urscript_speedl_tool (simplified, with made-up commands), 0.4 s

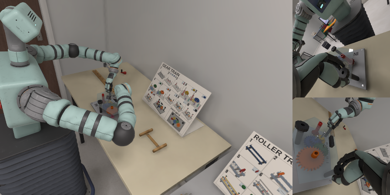R -78 711 872, 0 100 -2, 14 2 99, 30, tips 13 18 104, 21 61 105, 5 61 105. L -196 711 1046, 0 100 1, 20 -1 98, 30, tips 9 -18 104, 20 -61 105, 5 -61 105. Base. Camera 807, 4 59 81, 100 -7 0

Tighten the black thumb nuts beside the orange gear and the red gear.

right: speedl(in_tool([0.001, 0.001, 0.000, 0.00, 0.00, -2.08]), a=5)
right: rq_move(155)
right: set_thumb([0.000, 0.000, 0.000])
right: set_index([-0.002, 0.000, 0.000])
right: set_middle([0.002, -0.002, 0.000])
left: speedl(in_tool([0.000, 0.001, 0.001, -0.01, 0.01, -2.10]), a=5)
left: rq_move(161)
left: set_thumb([0.004, 0.003, 0.000])
left: set_index([0.001, 0.002, 0.000])
left: set_middle([0.000, 0.002, 0.000])
set_base([0.000, 0.000, 0.000])
